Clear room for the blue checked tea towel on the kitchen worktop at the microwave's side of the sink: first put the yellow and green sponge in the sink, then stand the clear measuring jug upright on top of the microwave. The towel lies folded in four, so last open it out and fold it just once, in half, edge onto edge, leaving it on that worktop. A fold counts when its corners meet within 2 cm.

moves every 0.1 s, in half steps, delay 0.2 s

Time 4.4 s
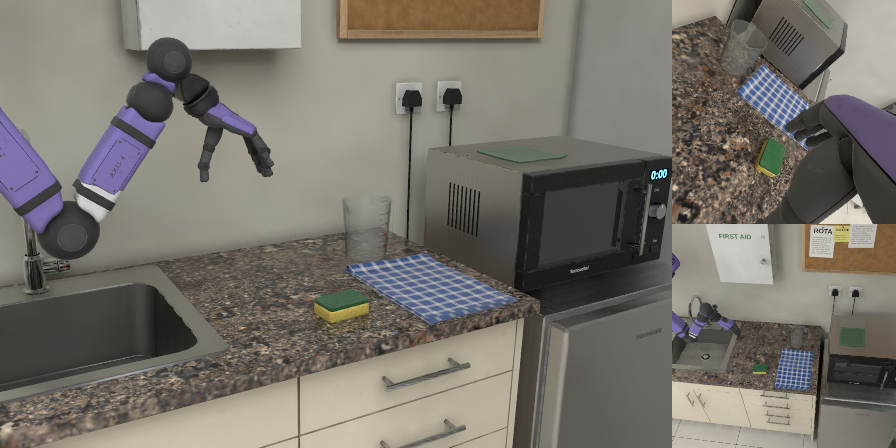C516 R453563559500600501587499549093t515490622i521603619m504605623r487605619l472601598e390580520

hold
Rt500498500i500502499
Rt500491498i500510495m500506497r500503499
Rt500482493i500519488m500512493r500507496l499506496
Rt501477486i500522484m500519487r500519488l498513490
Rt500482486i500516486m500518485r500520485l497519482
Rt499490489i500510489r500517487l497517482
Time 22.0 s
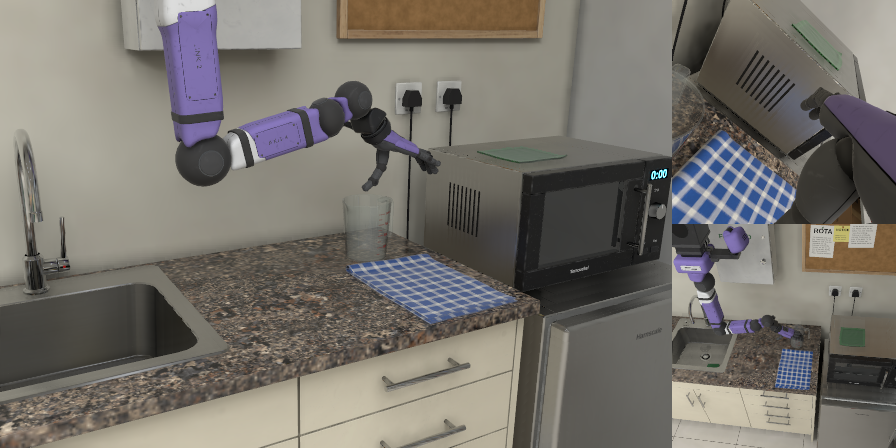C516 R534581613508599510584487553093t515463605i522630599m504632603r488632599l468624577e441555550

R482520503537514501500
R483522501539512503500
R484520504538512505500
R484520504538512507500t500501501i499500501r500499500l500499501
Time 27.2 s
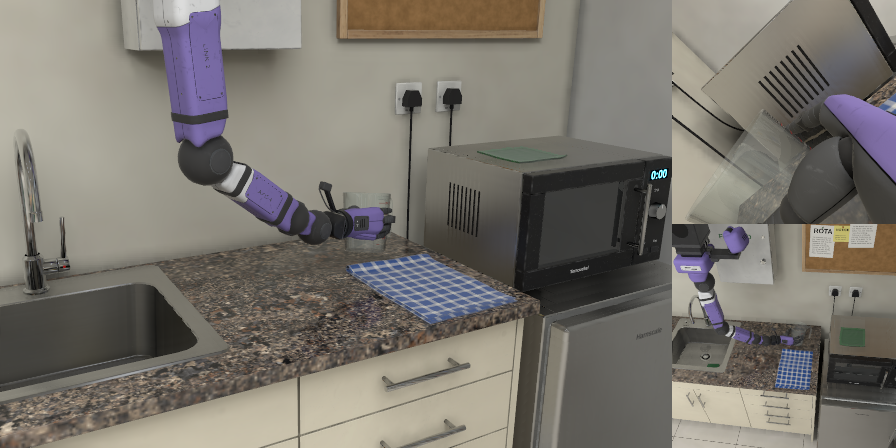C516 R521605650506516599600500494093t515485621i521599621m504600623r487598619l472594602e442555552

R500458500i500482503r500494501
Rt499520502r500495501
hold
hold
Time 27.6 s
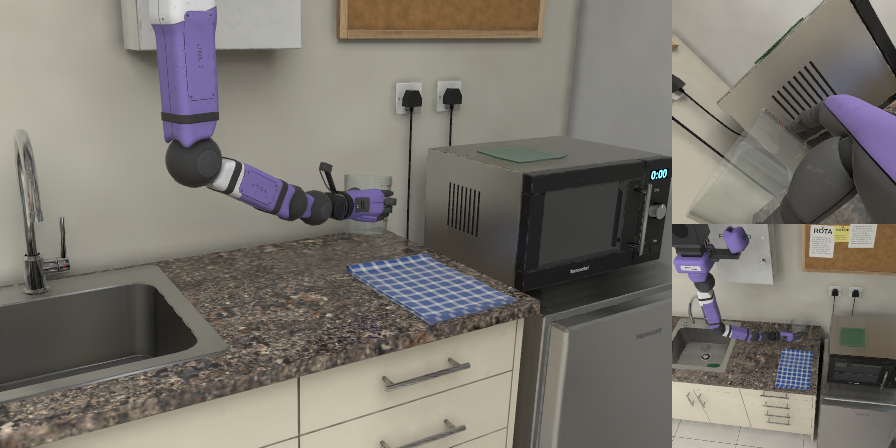C516 R521595650506516599600500494093t516486621i521600620m504601622r487598619l472591603e438555547

R513460498
R526418495t498519502m501490501r500495501
R534394491501500498500
R532398491
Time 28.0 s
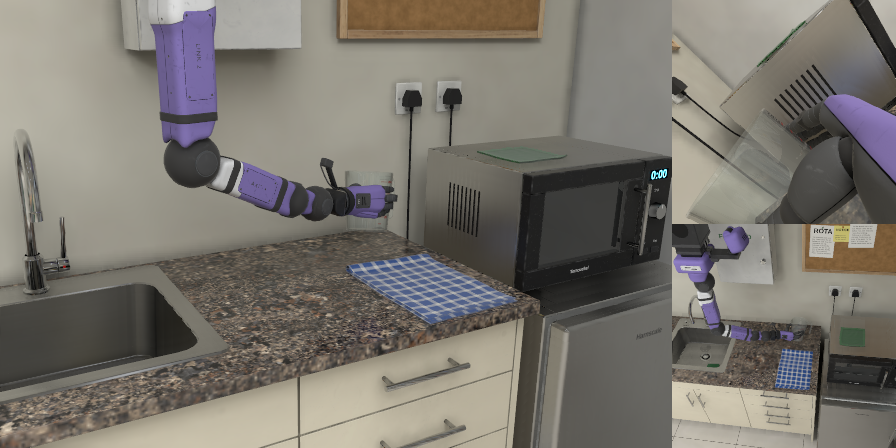C516 R523590649506516599600500494093t516486621i521600620m504600622r487598619l472591603e437555547

R538400491
R544404492
R550412492504502499500
R553420491509504498500t497518502r501494501
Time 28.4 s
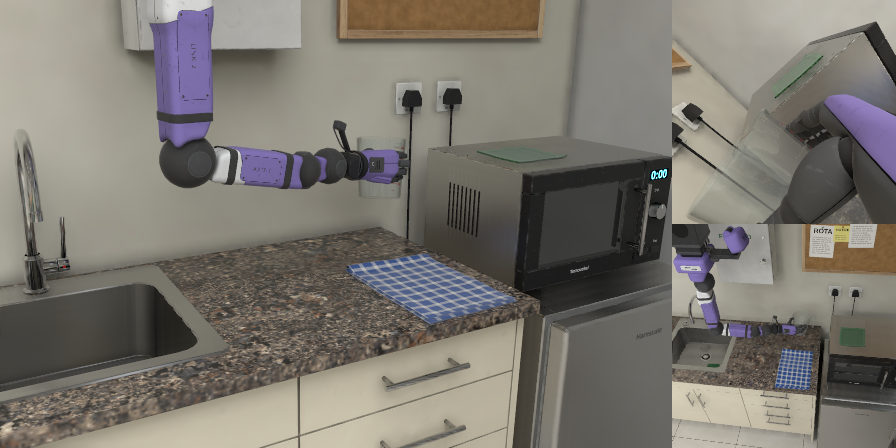C516 R530569647506516599600500494093t515486621i521600620m504601623r487598619l472591603e435555546

R560428489513508500500
R566434489513508498500
R572436490513508498500
R574438491513508498500
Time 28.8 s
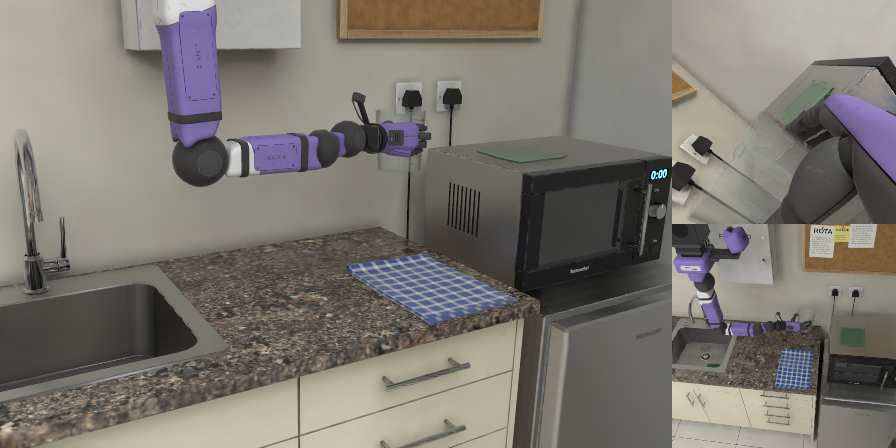C516 R541553645510510599599500490093t514486621i521599620m504600623r488598619l472591603e440555549

R574440491513510498500
R570446490513510500500t500517502i500483503
R544464492508506500500
R518486497
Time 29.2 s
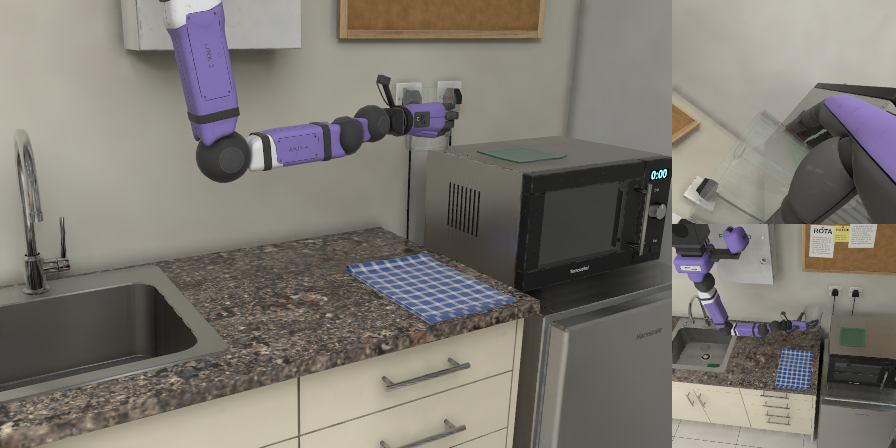C516 R556541643516501599599499484093t514486621i521599620m504600623r488598619l472591603e450555554

hold
Rr500493501
hold
B505500500
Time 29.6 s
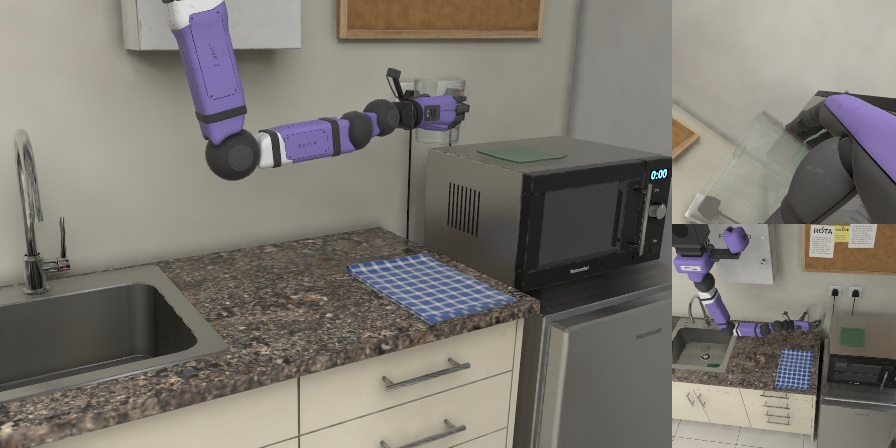C516 R560537642518499598598500482093t515486621i521599620m504600623r488598619l472591603e454554556

B514500500
R502498501 B525500500
B536499500
B545499500
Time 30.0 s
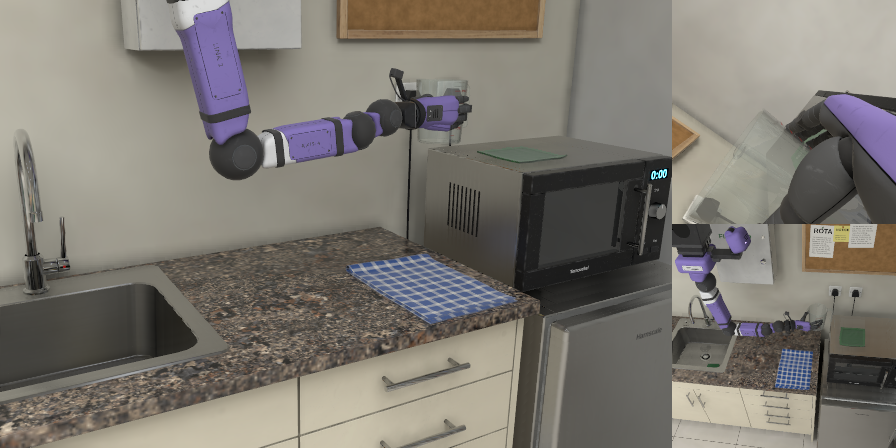C516 R563538644518499598598500482093t515486621i521599620m504600623r488598619l472591603e455554557

B554500500
B561500501
B566499501
B569499500
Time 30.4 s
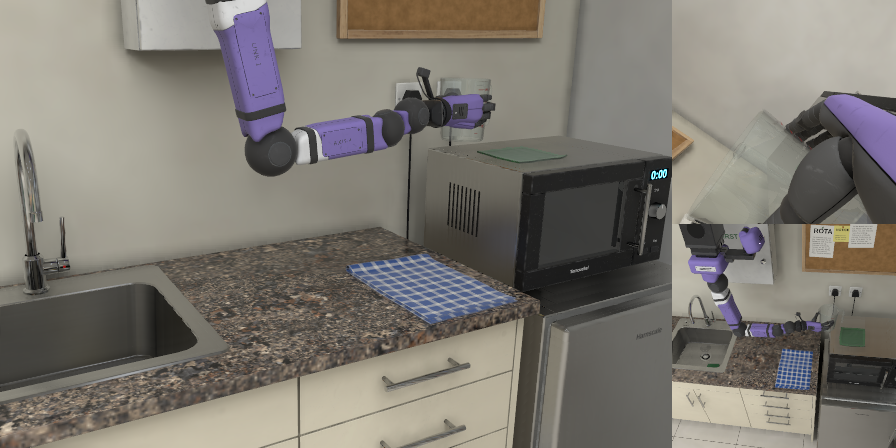C516 R580538653518499598598500482093t515486621i521599620m504600623r488598619l472591603e470554565

B571499500
B572499500
B571500501
B568500500
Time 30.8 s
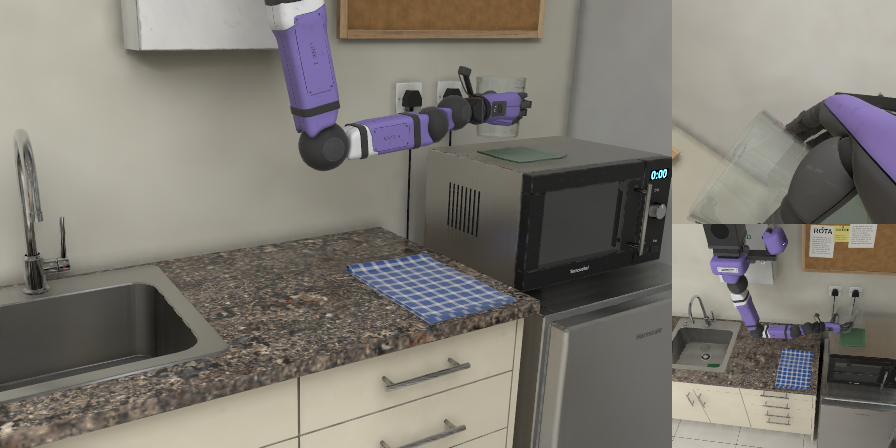C516 R605537667518499598598500482093t515486621i521599620m504600623r488598619l472591603e495554579

B564499500
B558499500
B550499501
B541499500
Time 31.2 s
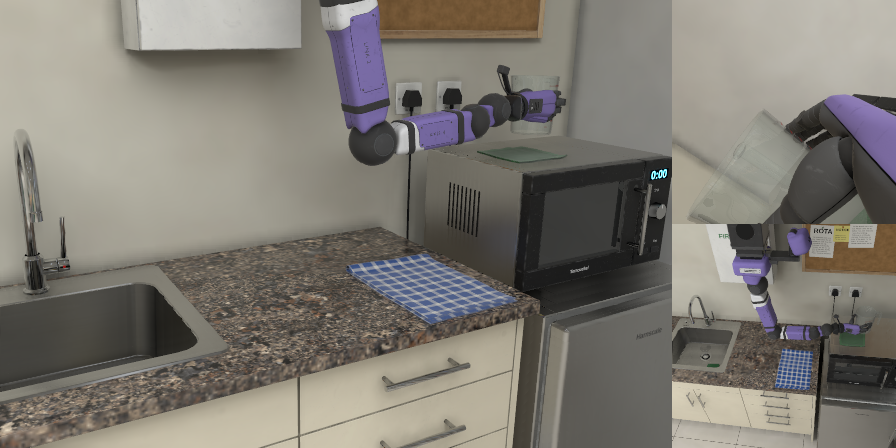C516 R629537681517499598598500483093t515486621i521599620m504600623r488598619l472591603e519554593

Rt500517502i499484503m500489501 B532500500
B521500500
B511500500
hold
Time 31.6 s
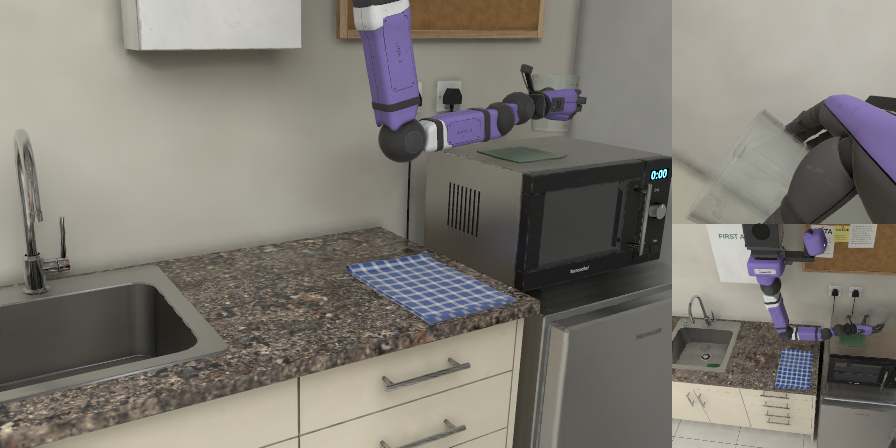C516 R643537689517498598598500483093t515486621i521599620m504600623r488598619l472591603e535554602

hold
hold
hold
hold
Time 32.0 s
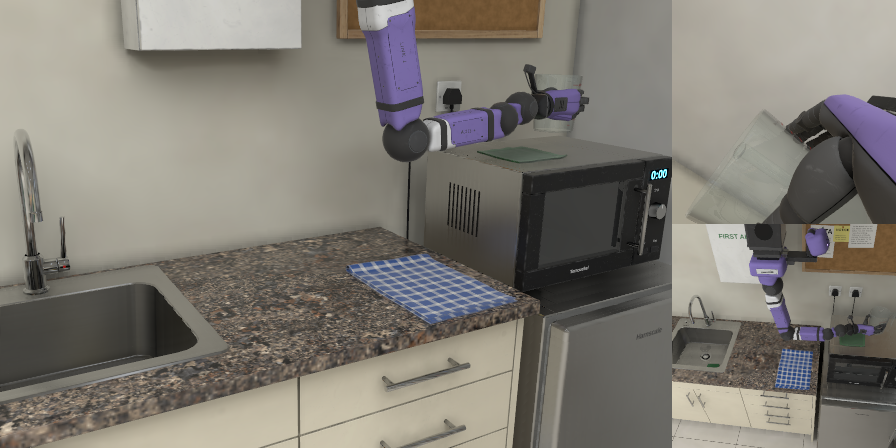C516 R644538690517499598598500483093t516486621i520599620m504600623r487597619l472591603e537554603

R526508510t497518502i500485503
R553516518
R565518521
R551522517
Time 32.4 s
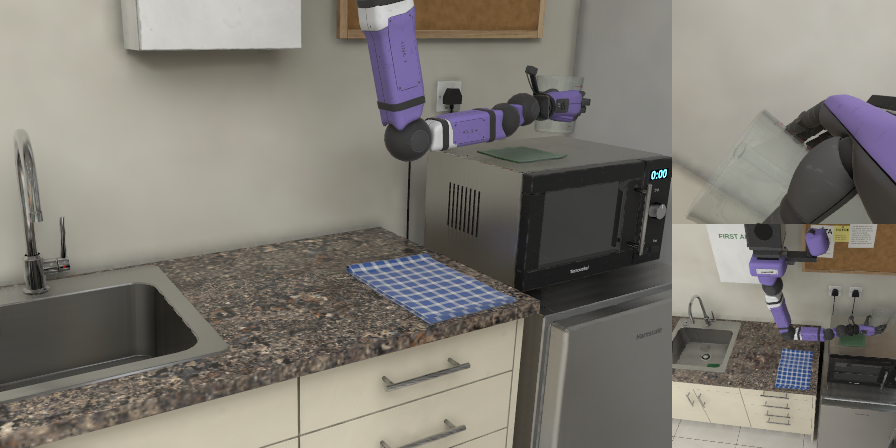C516 R647539691517499598598500483093t516486621i520599621m504600623r487597619l472591603e539554604

R532528512
R515528505
R502528501
R500524500
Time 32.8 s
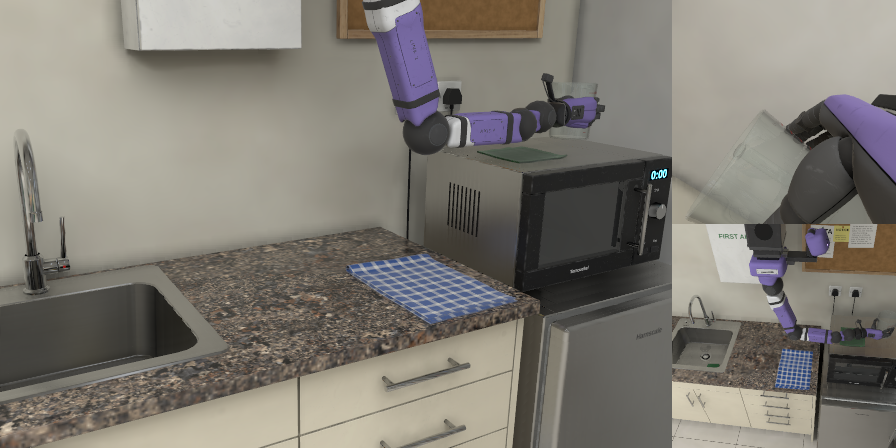C516 R656544694517499599599500483093t515485621i521599621m504600623r487597619l472591603e548551608

R500520500
R500518500
R500510500
hold
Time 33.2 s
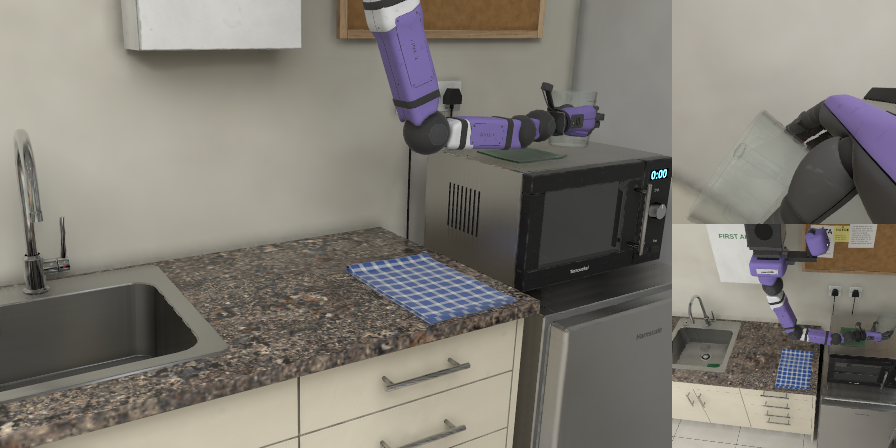C516 R657548694517499598598500483093t515485621i521599621m504600623r487597619l472591603e549551608

hold
Rt499509502i500493502m500495501r500497501
Rt499500500i499500500m499500500r499500500
Rt500499499i500501500m500502500r500502500l500501499
Rt500498498i500503499m500503500r500503500l500503499
Rt500497498i501503499m501504500r501504500l500504498
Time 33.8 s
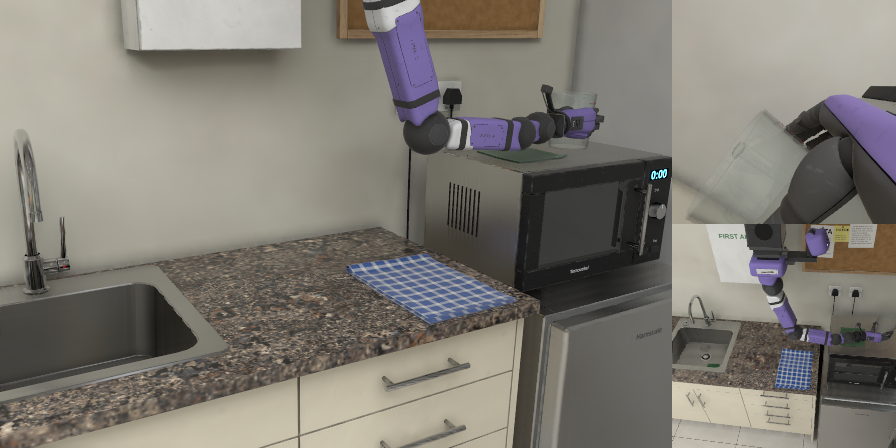C516 R657549694517498598598500483093t515484620i520599620m503600623r487597619l472591603e549551608

Rt500495497i501509496m500510496r500511497l500509496
Rt503489495i501517490m500517490r500519491l500520486
Rt499491493i500515491r500516492
Rt499495497i500512491m500510493
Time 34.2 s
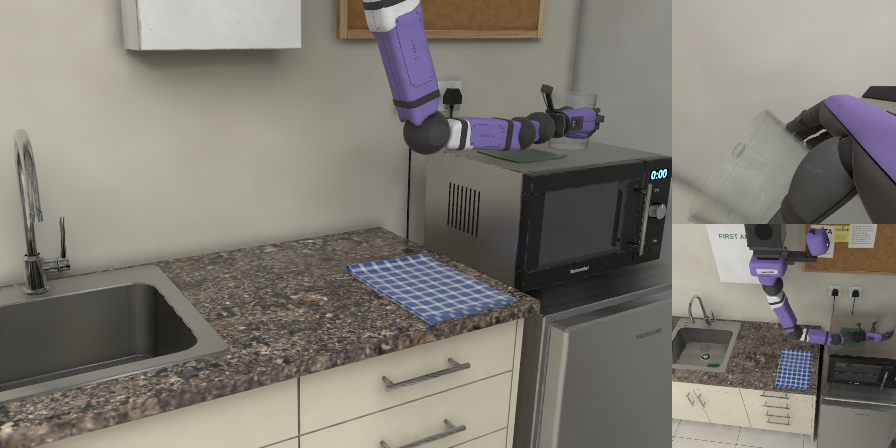C516 R657549694517498598598500483093t515481618i521604619m504606622r487603619l472596601e549551608

Rt499499499i500504496r500505496l499505495
Rr500503498l499503497
Rt502500500
R498498491t501498496i500503497m500504497r500505497l499504496
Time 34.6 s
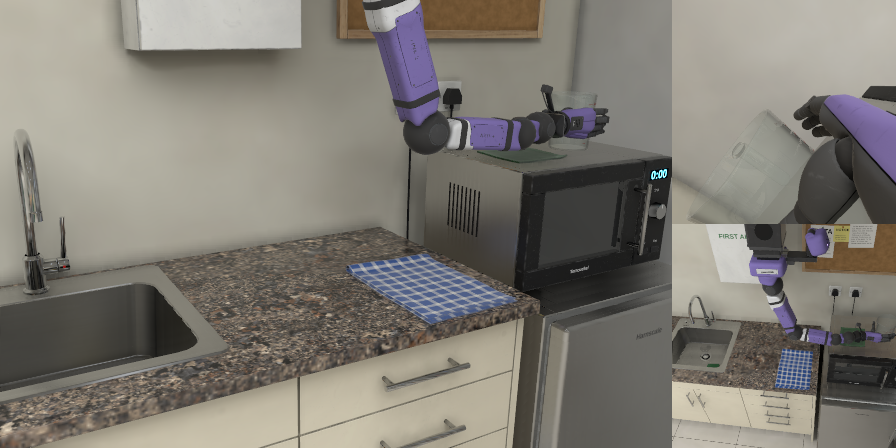C516 R657549694517499598598500483093t513473614i521620609m504621613r487619611l471614589e549551608

R495496475t501498496r500504497
R494490458t501495496i500505496m500505496r500505495l499504495
R492484452t502495495
R493478448
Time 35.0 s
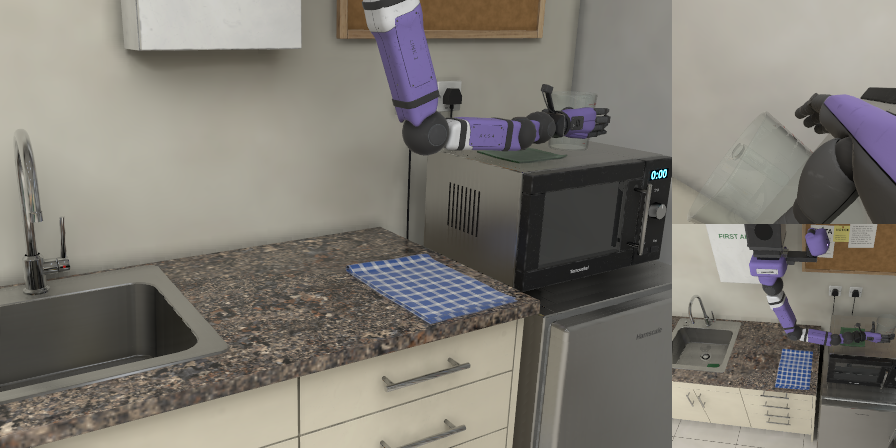C516 R656549692517499598598500483093t513472613i521622606m503624610r487624607l470618584e548551607

R490468445
R491462441
R489458438
R492468452
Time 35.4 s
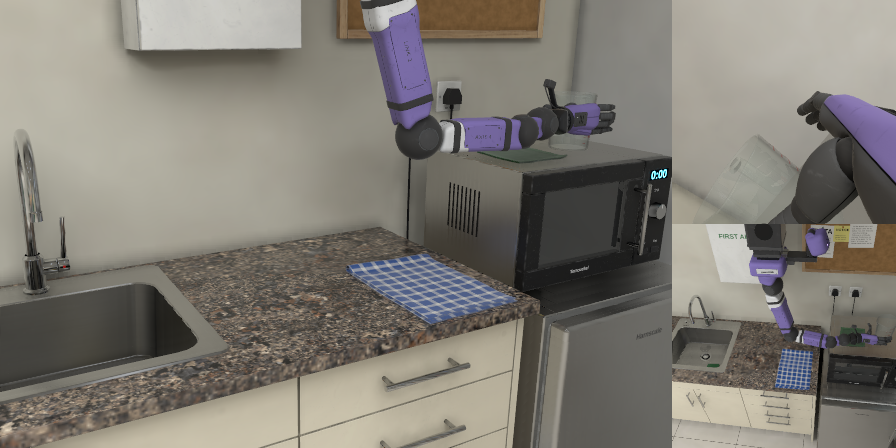C516 R654545682518499598598500482093t515468608i521625604m503627608r487627604l469621581e543553603

R495482475
R499496496
hold
hold
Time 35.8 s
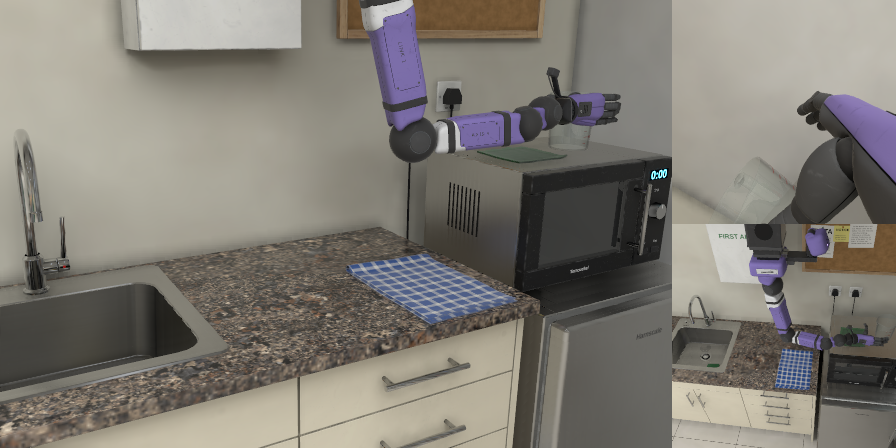C516 R652538672518499598598500482093t515467608i521625604m503627608r487627604l469621581e541554600

B496500500
B487500500
B474500500
B460500500
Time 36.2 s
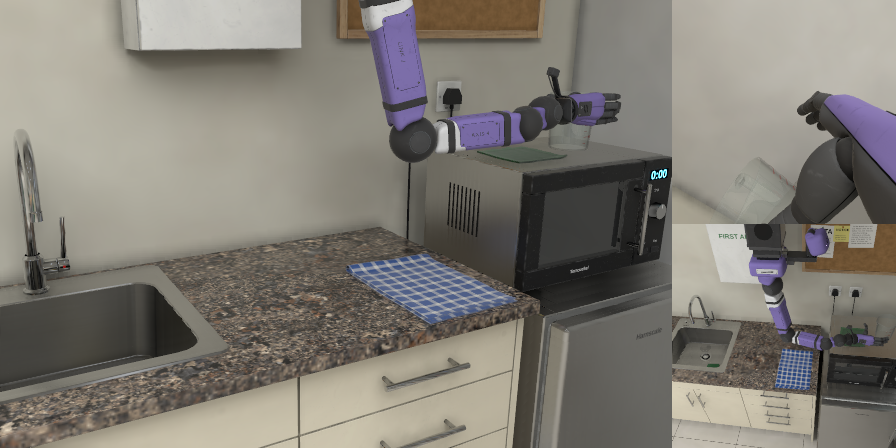C516 R652538672517499598598500483093t515467608i521625604m503627608r487627604l469621581e540554600

B449501500
B440501500
B435501500
B434501500
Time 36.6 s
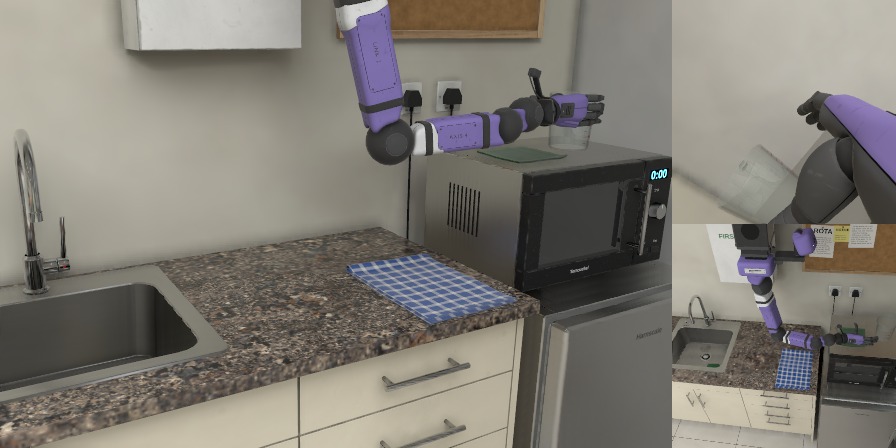C516 R637538664517499598598500483093t515467608i521625604m503627608r487627604l469621581e528554593

B436501501
B441500501
B450500500
B461501500
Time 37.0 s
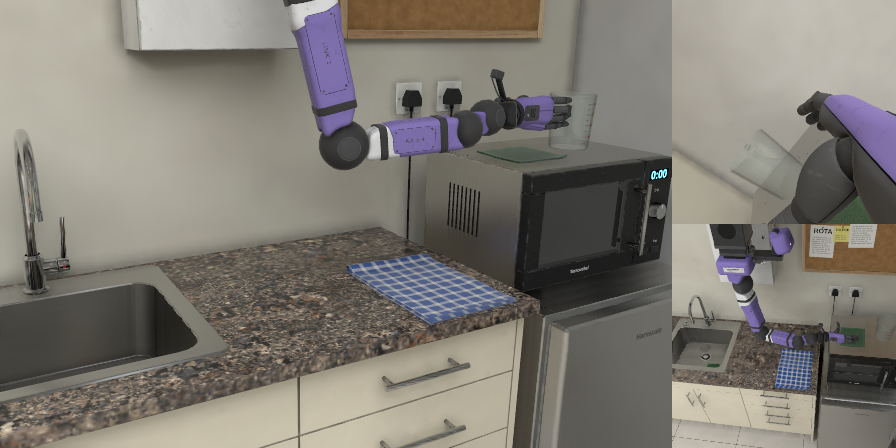C516 R614538651517499598599500483093t515467608i521625604m503627608r487627604l469621581e505554580

B475501500
B489500500
hold
hold
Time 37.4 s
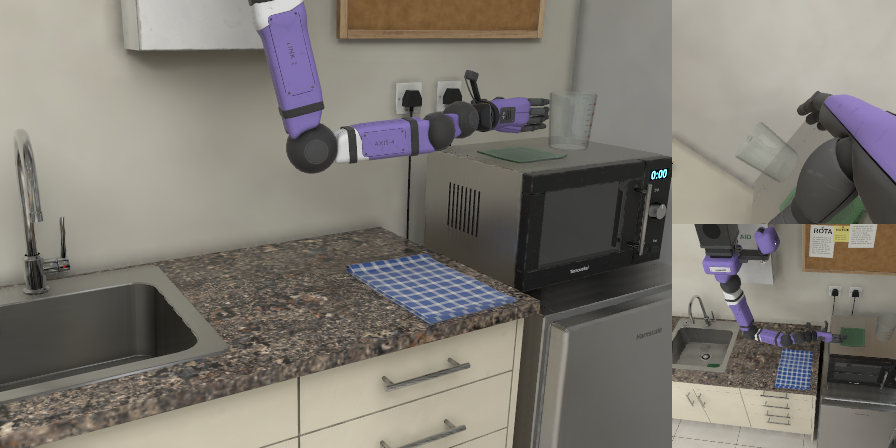C516 R601538643517499598598500483093t515467608i521625604m503627608r487627604l469621581e490554571

hold
hold
hold
R483524487490510499500t500502502i500499501m501499501r500499502l500499502
R468548476478520497500t500508505i500496502m501497501r500497503l501497503
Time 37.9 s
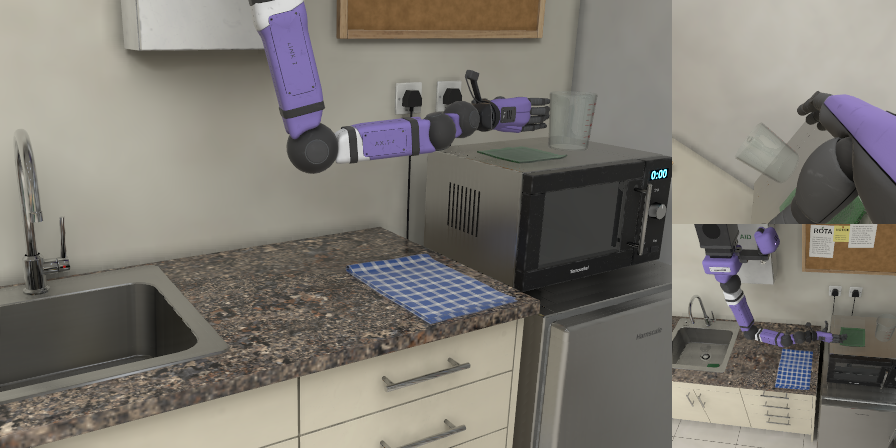C516 R601538644517499598598500483093t515467608i521625604m503627608r487627604l469621581e490554571

R453564467471524500500t500503502i500498501m500499501
R459558469469522499500t500511507i500494504m500496502r500496503l501497503
R457560468468520503500t500500501i500499502m500498503l500500501
R457562468467520505500t500503502i500501500m500499500r500496503l501498503
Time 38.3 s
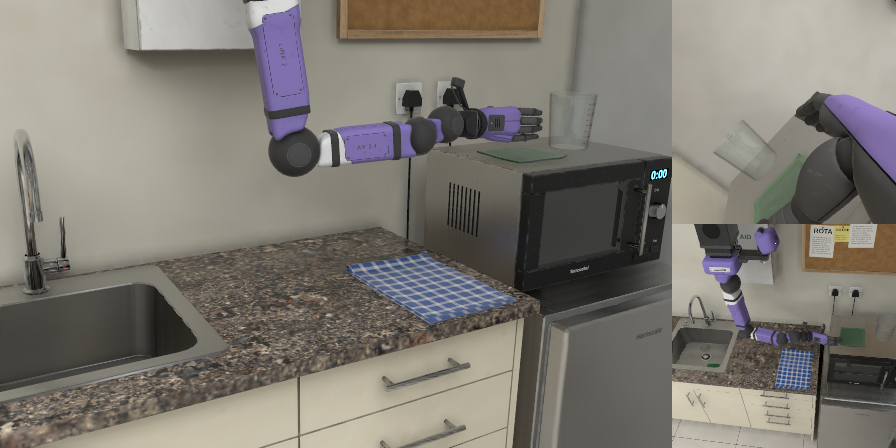C516 R596546639528511595596497472093t515472611i521623605m504625609r487625606l470618584e479555569

R458562466467518507500t501512507i500496502m500497501
R460564467464514508500t500500502i500495504m500495504r500496503l501496504
R461564470464512508500t500499500i500496503m500497503r500498502
R461562470466510511500t500496497i500498502m500497503r500497503l500497503
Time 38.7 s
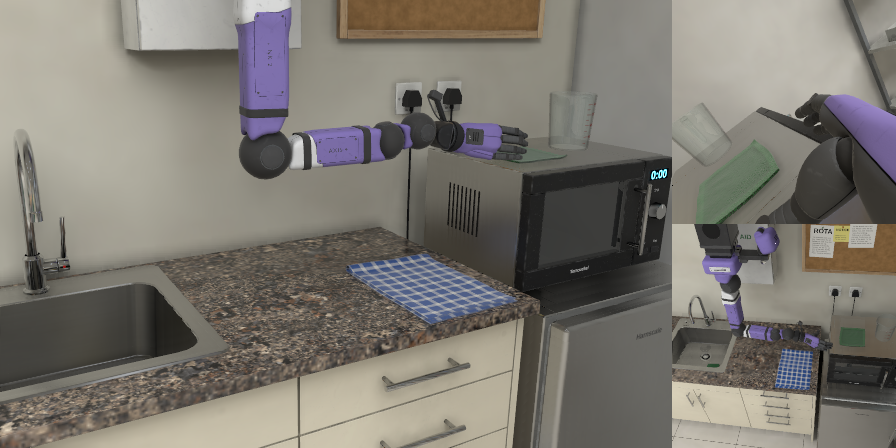C516 R588560632540533586592492461093t515477615i521621607m504623610r487621609l471616587e466555565

R459562469465508512500t500500499i500498502m500497503l500498502
R460562467464506514500i500496503m500496503r500496502l500497503
R461564470466504515500t500502500m500496503
R461564470466504517500t500508503i500495502m500497501r500496502l500497503
